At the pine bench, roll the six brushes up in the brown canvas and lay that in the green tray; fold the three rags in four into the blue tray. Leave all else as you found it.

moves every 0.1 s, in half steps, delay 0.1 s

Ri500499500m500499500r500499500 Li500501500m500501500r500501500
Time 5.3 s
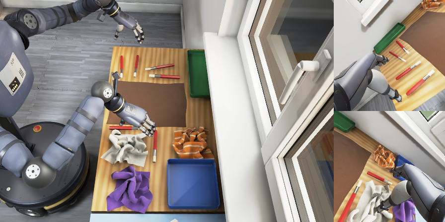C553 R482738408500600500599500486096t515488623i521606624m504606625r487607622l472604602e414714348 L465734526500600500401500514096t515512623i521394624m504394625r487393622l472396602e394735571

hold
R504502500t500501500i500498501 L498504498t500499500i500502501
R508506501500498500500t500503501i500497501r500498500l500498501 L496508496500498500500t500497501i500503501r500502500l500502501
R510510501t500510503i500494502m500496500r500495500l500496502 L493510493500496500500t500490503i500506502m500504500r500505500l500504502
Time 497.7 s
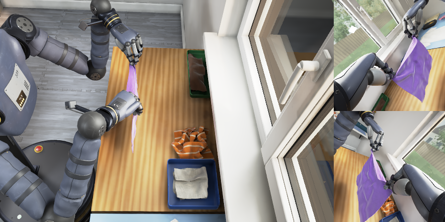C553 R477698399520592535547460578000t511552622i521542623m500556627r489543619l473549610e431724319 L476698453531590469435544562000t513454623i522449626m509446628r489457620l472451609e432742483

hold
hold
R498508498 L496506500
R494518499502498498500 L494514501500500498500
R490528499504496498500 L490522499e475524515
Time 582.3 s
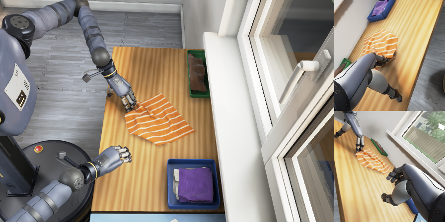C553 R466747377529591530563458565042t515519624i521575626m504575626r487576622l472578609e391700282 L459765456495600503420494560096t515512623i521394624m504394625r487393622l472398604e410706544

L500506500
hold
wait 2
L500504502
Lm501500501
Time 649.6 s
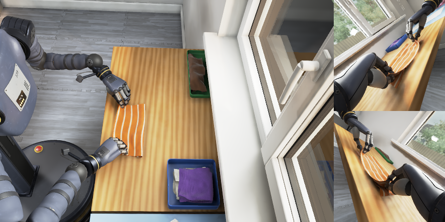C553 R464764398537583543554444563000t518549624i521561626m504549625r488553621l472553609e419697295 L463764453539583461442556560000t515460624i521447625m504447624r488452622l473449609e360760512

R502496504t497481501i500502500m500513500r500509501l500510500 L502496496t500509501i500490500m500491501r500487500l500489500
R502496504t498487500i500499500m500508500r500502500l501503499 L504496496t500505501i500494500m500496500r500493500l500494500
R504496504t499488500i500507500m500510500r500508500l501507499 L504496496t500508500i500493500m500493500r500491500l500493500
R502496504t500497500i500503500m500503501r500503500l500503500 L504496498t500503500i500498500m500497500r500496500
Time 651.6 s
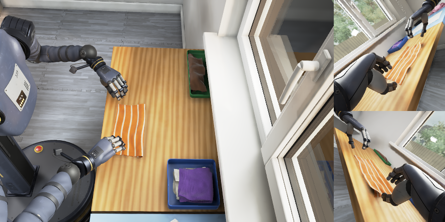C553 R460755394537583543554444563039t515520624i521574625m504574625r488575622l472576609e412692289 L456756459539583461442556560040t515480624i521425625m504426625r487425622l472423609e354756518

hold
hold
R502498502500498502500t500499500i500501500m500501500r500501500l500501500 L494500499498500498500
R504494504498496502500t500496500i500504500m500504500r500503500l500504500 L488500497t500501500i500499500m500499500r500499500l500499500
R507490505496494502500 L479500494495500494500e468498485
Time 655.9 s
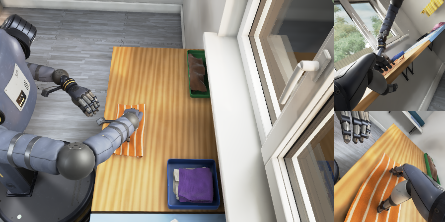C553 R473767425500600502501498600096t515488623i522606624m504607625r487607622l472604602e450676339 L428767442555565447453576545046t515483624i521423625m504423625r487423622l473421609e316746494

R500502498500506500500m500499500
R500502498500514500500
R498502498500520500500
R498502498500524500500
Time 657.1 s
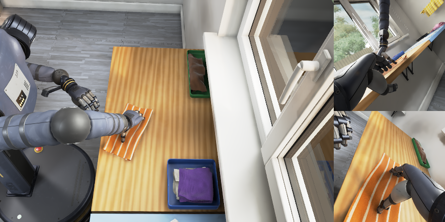C553 R472767424501600502534498594096t515487623i521606624m504606625r487607622l472604602e447657354 L428767442555565447453576545046t515483624i521423625m504423625r487423622l473421609e316746494

Rt501502501
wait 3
Rm501500501
Rt502502501
hold
hold
R498504502500490500500
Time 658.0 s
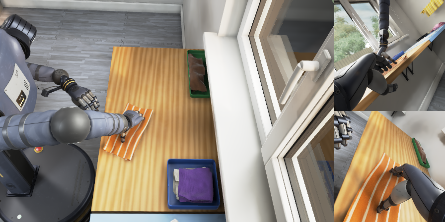C553 R472767424501600502534498594096t515488623i521606624m504606626r487607622l472604602e447657354 L428767442555565447453576545046t515483624i521423625m504423625r487423622l473421609e316746494

R498504502500482500500
R500504500500480500500t500502501e507540457
R502504498500480500500
R500504500500486500500
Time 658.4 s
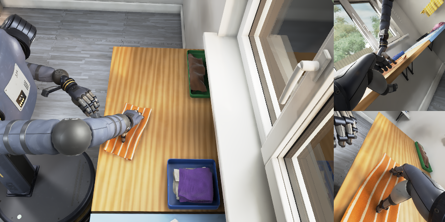C553 R472767424501600502524498597096t518488623i521606624m504607626r487607622l472604602e448662348 L428767442555565447453576545046t515483624i521423625m504423625r487423622l473421609e316746494

R500504500t497502500m500500499
hold
Rm500499500
Rt497502500
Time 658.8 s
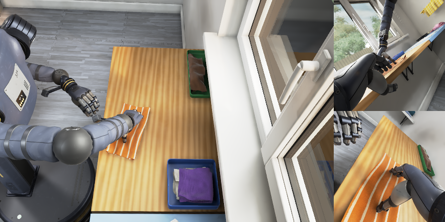C553 R472767424501600502519498598096t516488623i521606624m504607625r487607622l472604602e449665345 L428767442555564447453576545046t515483624i521423625m504423625r487423622l473421609e316746494

hold
Re502520484
Re501530470
Rt499501501e500538468
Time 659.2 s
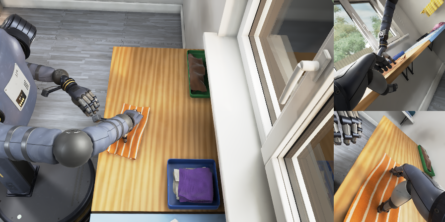C553 R472767424501600502519498598096t514489623i521606624m504606625r487607622l472604602e449667343 L428767442555564447453576545046t515483624i521423625m504423625r487423622l473421609e316746494

Re500546468
R500502500t500501500e498550462
Re495564458
Rt501500500e494574460
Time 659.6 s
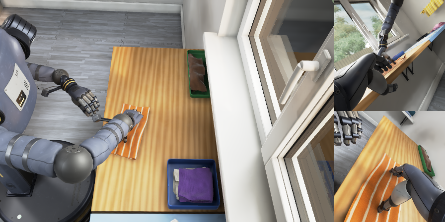C553 R472767424501600502519498598096t514489623i521606624m504606625r487607622l472604602e449675336 L428767442555564447453576545046t515483624i521423625m504423625r487423622l473421609e316746494

Re490576463
Rt501501500m501499500e487578469 Le499504494
Rt501502500e485578475
Rt502502500m501500500e482580480
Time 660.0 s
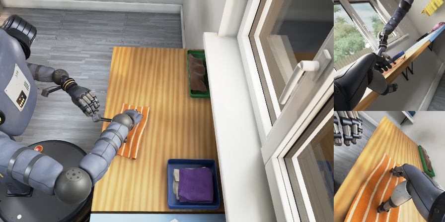C553 R472767425501600502518498598096t514489623i521606624m504606625r487607622l472604602e447691329 L428767442555564447453576545046t515483624i521423625m504423625r487423622l473421609e316747494

Re478584484
Rt502502501e477582492
Rt501503501m499500500e476578499
Re474578505
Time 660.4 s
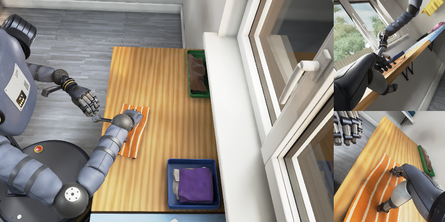C553 R472767424501600502519498598096t515489623i521606624m505606625r487607622l472604602e442708325 L428767442555565447453576545046t515483624i521423625m504423625r487423622l473421609e316746493

Re471580511
Rt501502500e470578517
Re475556515
hold
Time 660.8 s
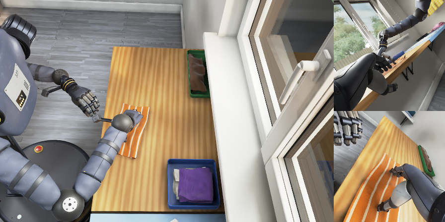C553 R472767424500600502519498598096t515490623i521606624m504606625r487607622l472604602e437725328 L428767442555565447453576545046t515483624i521423625m504423625r487423622l473421609e316746493

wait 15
Rm501499501
hold
hold
hold
Rm500499500
Rt500502501
hold
hold
hold
hold
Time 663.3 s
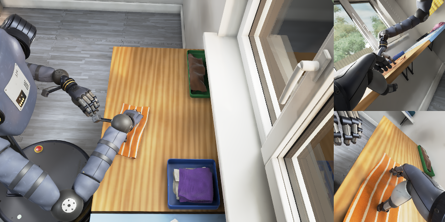C553 R472767424501600502519498598096t516491623i521606624m504606626r487607622l472604602e435727328 L428767442555565447453576545046t515483624i521423625m504423625r487423622l473421609e316746493

Rt500501500m499500500
hold
R502502498500504500500
R502502498500510500500
R500502498500518500500t500501500
R498502496500524500500
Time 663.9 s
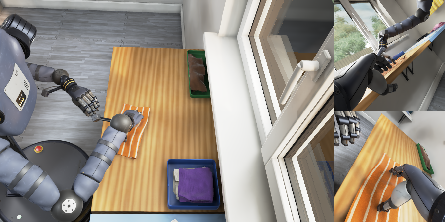C553 R472767424501600502524498597096t515491623i521606624m504607625r487607622l472604602e435728328 L428767442555565447453576545046t515483624i521423625m504423625r487423622l473421609e316746493

R500502496500526500500m500499500
R500504496500526500500
R500504496500528500500
R500502496500528500500m500499500
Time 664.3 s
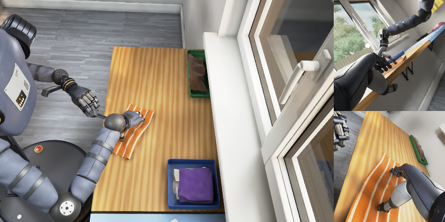C553 R472767423501600502542498591096t514491623i521606624m504606625r487607622l472604602e433729327 L428767442555565447453576545046t515483624i521423625m504423625r487423622l473421609e316746493

R498502496500528500500t502501500
R498504496500528500500
R500504496500528500500t502501501
R500504496500528500500
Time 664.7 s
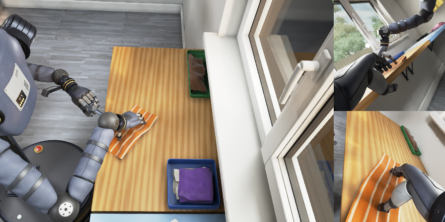C553 R472767423502600501560498580096t515492623i521606624m504606625r487607622l472604602e431732327 L428767442555565447453576545046t515483624i521423625m504423625r487423622l473421609e316746493

R498504498500528500500t503500500
R498504498500528500500
R498504498500528500500t503501500
R500504496500528500500t502502501
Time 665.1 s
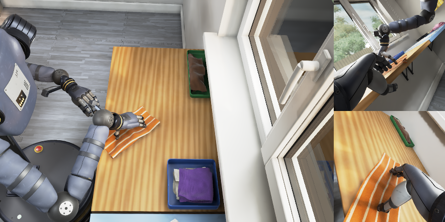C553 R471767422502600501575498566096t516491623i521606624m504606625r487607622l472604602e430735329 L428767442555565447453576545046t515483624i521423625m504423625r487423622l473421609e316746493

R500504496500528500500
R498504496500528500500
R498504498500526500500t502501500
R500504498500526500500
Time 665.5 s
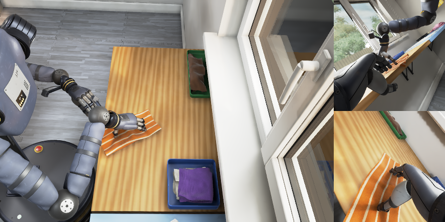C553 R471767421502600501587498549096t515492623i521606624m504606625r487607622l472604602e429738332 L428767442555565447453576545046t515483624i521423625m504423625r487423622l473421609e316746493

R500504498500528500500
R498504496500528500500
R498504496500528500500
R500504496498528500500
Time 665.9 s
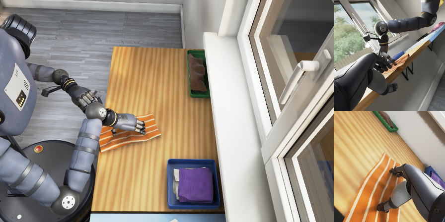C553 R471767421502600501595498530096t516492623i521606624m504606625r487607622l472604602e429741337 L428767442555565447453576545046t515483624i521423625m504423625r487423622l473421609e316746493

R500504496498528500500
R500504498500528500500
R500504498500526500500
R500504496500522500500m500499501
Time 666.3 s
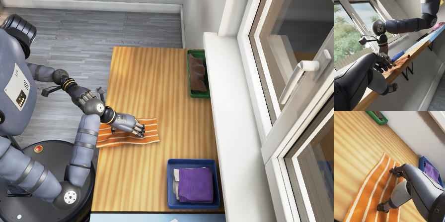C553 R471767421502600501599498510096t516491623i521606624m504607625r487607622l472604602e428744342 L428767442555565447453576545046t515483624i521423625m504423625r487423622l473421609e316746493

R500502498500516500500t501501501
R500502500498508500500
R500504498498504500500t500501500
Rm499499500
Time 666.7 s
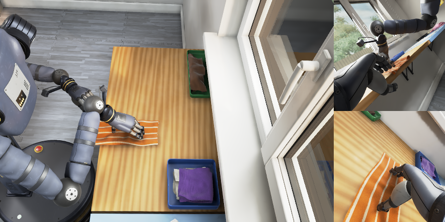C553 R471767420502600500600498500096t516491623i521606624m504606626r487607622l472604602e428745345 L428767442555565447453576545046t515483624i521423625m504423625r487423622l473421609e316746493

hold
R500504500t500501501
Rt500502501
hold
Rt500501500
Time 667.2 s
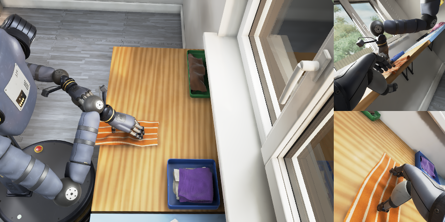C553 R471767420502600500600498500096t516492623i521606624m504606625r487607622l472604602e428745345 L428767442555565447453576545046t515483624i521423625m504423625r487423622l473421609e316746493

hold
hold
Rm500499500
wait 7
Rm501499500
hold
Rt501501500
hold
hold
hold
hold
Rm500499501
hold
Rm499499501
Rt500501500
hold
hold
hold
Rm500499500
hold
hold
hold
hold
hold
Rm500499500
hold
hold
hold
hold
hold
hold
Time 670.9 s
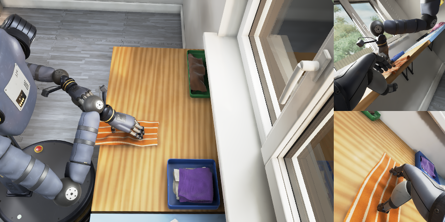C553 R471767420502600500600498500096t516491622i521606624m504606625r487607622l472604602e428745345 L428767442555564447453576545046t515483624i521423625m504423625r487423622l473421609e316746493

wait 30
R500498500
R500492498
R500484498500498498500t501500501
R498476500500496496500t500500502i500498501m500498500r500498500l500499501
R494472501501496494500t500498501i500499500m500499500r500499500
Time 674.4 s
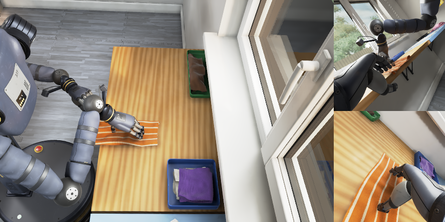C553 R471765420503600500600497500096t516492623i521606624m504606625r487607622l472604602e428744345 L428767442555565447453576545046t515483624i521423625m504423625r487423622l473421609e316746493

R492472499501494492500t499500501i500498501m500498500r500497500l500498501
R489472495500492486500t499500500
R487476493500490484500t499502501i500499500m500496500r500497500
R485480492502488482500t500506501m500499500r500498500l500499501
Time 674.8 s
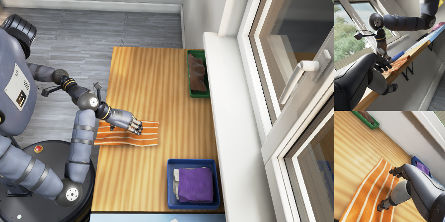C553 R469759420510599501599490505096t515491624i521603625m504604625r487604622l472602603e429743343 L428767442555565447453576545046t515483624i521423625m504423625r487423622l473421609e316746493

R485486492502486480500t500504500i500497500m500497500r500498500l500501500
R485492490502482480500t500506502i500497501r500497500l500497502
R485496488504480479500t500516503i499492502m500495500r500495500l500495503
R484496486506480479500t500501500i500496500m500495500l500496502
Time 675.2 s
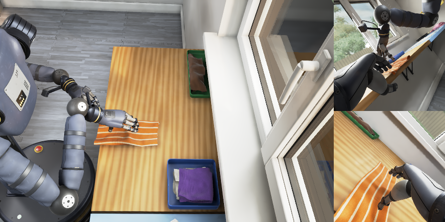C553 R467755418524597504596475516090t515495625i521600626m504601625r488601622l472601604e427743336 L428767442555565447453576545046t515483624i521423625m504423625r487423622l473421609e316746493

R484498486506478481500i500499499m500495500r500496500l500496502e475488438
R486498485506478481500i500502498m500496500r500496500l500498501e473484437
R486496485508480479500t500501498i500498499m500495500r500496500l500497501e467486439
R484498486508480481500t500505499i500496500r500496500
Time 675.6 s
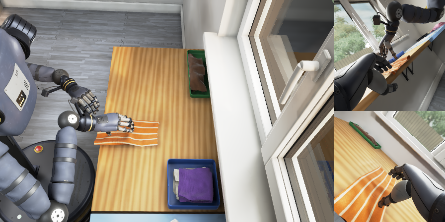C553 R464754415538592513587460529082t515498626i521596626m504595625r488595622l472595607e421741323 L428767442555565447453576545046t515483624i521423625m504423625r487423622l473421609e316746493

R484498484508478481500t500502499i500495500m500495500r500496500l500497501
R482500484510478483500t500504500i500495500r500496500l500498501
R480502482510480485500t500505500i500497500m500498500r500495500l500496501
R476504481508480485500t500520500i500491501m500495500
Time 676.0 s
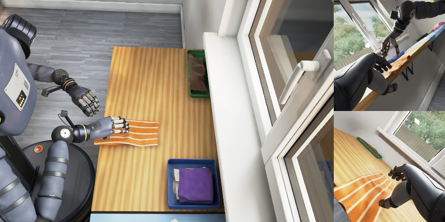C553 R460754412548584525574446539073t515502624i521590625m504589625r488590622l472592608e412737310 L428767442555565447453576545046t515483624i521423625m504423625r487423622l473421609e316746493

R472506479508480485500t500504500i500495500m500495500r500496500l500495501
R470506479511480487500t500502500i500496500r500496500
R469506477511480489500t500506499i500497499m500497499r500495500l500495500
R469508477511480489500t501518497i500492499m500495499
